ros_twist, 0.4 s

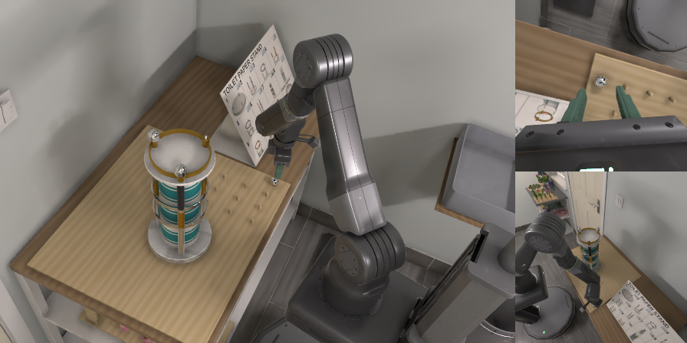R 437 -292 832, 0 0 -100, -50 86 0, 46. Base. Camera 39 702 2066, 27 -58 -76, -83 -54 11

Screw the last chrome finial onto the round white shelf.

twist: {linear: {x: 0.002, y: 0.002, z: -0.024}, angular: {x: 0.00, y: 0.00, z: 0.00}}
gripper: {position: 0.046}
cmd_vel: {linear: {x: 0.000, y: 0.000}, angular: {z: 0.000}}
